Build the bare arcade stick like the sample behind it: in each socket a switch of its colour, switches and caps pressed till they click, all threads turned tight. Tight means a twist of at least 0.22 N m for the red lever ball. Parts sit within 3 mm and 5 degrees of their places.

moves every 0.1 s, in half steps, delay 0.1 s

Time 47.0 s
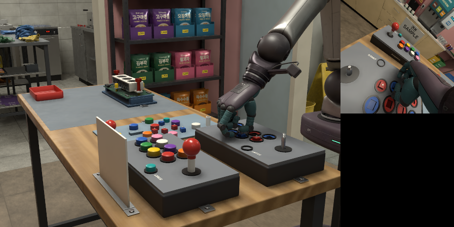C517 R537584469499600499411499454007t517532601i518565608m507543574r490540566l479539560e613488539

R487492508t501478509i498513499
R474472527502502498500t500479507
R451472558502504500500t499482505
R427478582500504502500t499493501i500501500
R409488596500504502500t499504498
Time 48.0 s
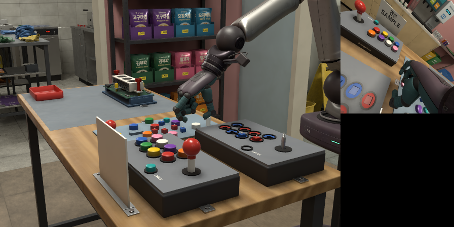C517 R509582496500600500409500459029t516516607i516578607m507543574r490540566l479539560e602491549

R404526601500506500500
R407528598
R414528589500506500500
R426528578
R440528562500506502500
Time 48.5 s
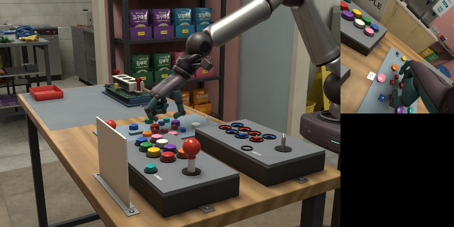C517 R490587515501600500407501463029t516517607i516578607m507543574r490540566l479539560e589498558

R457524546
R476516527
hold
hold
hold
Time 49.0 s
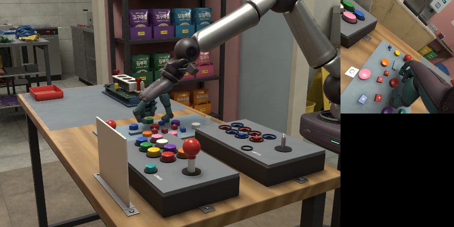C517 R485591521500600500407500464029t516517607i516578607m507543574r490540566l479539560e585501560

hold
hold
hold
hold
hold
R502498498
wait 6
R502512502t501511499i501489500
R502522502t500502500i500498500
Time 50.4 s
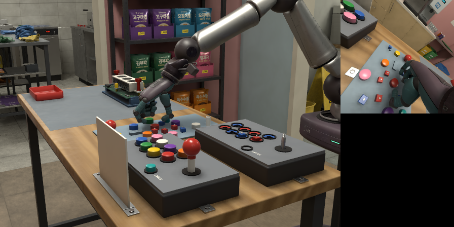C517 R485591521500600500407500464028t516517607i516577607m507543574r490540566l479539560e585501560

R504526503t500502500i500497500
R502520500t501500500i501495500
Rt501502500i501495500
Rt501502500i501495500
R502500502t500504500i500498500
